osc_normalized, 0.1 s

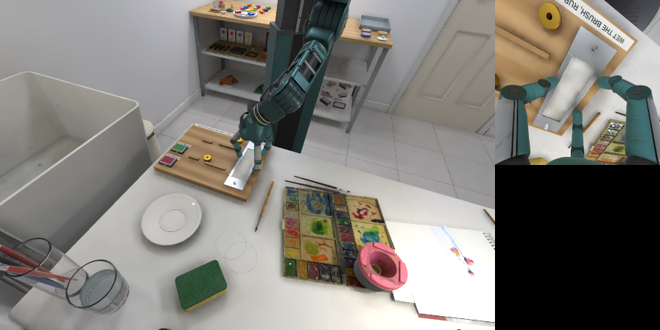R 283 -257 40, 1 0 -100, 53 85 0, 73, tips 0 -45 152, 39 22 152, -39 22 153. Base. Camera 780 -392 539, -67 16 -72, 18 98 5

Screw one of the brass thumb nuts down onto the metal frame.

[0.000, 0.000, 0.035, 0.000, 0.000, 0.000, 0.01, 0.000, 0.000, 0.000, 0.000, 0.000, 0.000, 0.000, 0.000, 0.000, 0.000, 0.000, 0.000]
